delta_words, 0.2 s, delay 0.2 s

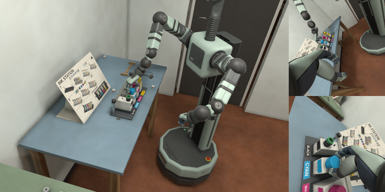R -18 924 1307, 1 100 0, -88 1 -47, 32, tips 11 17 104, 20 61 106, 6 61 105, -9 36 47. L 267 853 905, 0 100 0, 41 0 -91, 39, tips 13 -14 105, 20 -65 105, 5 -65 105, -8 -34 56. Base. Camera 1864, 4 59 80, 100 -7 0

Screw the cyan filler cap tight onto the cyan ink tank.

R down 1 near 1 cw 36 close 15t505512498i499494499m500495499r500500500 L right 0 close 1t500500500i500500500m500500500r500500500 B500500500
